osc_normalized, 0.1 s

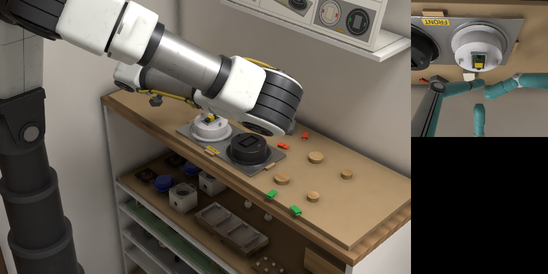R 475 -68 959, 65 1 -76, 37 87 32, 9, tips 0 4 199, 11 7 151, -13 7 148. Base. Camera -375 -1000 1688, 56 63 -55, 74 -67 -2

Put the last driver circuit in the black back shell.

[0.000, 0.000, 0.000, 0.000, 0.000, 0.000, 0.89, 0.000, 0.000, 0.000, -0.016, -0.002, -0.036, 0.000, 0.000, 0.000, 0.000, 0.000, 0.000]
